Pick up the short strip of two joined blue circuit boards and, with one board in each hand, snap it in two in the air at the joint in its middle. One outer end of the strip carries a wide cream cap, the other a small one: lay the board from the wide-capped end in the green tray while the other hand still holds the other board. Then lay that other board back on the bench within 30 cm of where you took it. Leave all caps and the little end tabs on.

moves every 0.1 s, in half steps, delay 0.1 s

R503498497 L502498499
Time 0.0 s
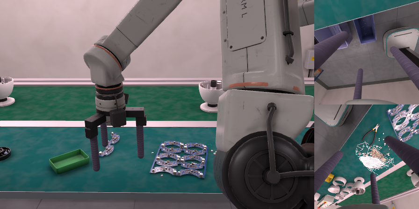C523 R577597472500600500400500503116e652508413 L473613431500600500600500497116e538486392

L499500508
L496506524500502500500
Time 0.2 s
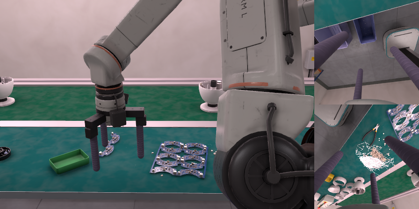C523 R577597472500600500400500503116e652508413 L473613432500600500600500497116e538486392

L493512545500504503500
L490516563500504503500
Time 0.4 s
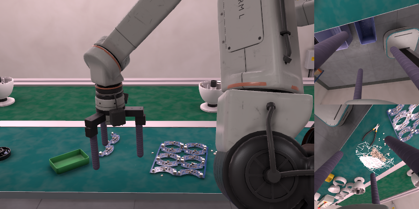C523 R577597472500600500400500503116e652508413 L472614435500600500600500496116e537487394

L488520577500506503500e482540554
L483524587500508503500e480548561
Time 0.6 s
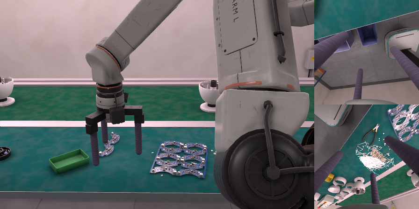C523 R577597472500600500400500503116e652508413 L470617443499600499600501494116e535490398

L483526592500506503500e477554560
L483526595501506502485e476558559
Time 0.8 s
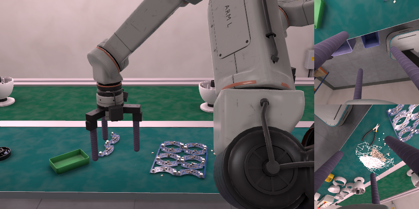C523 R577597472500600500400500503116e652508413 L468620453498600498600502491116e533495405

L483526595503508503500e475560557
L484526596501508504471
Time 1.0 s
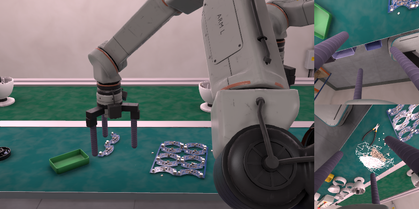C523 R577597472500600500400500503116e652508413 L466623464498600498599502489107e530501411

L483526595501506504500
L483526595501506504485
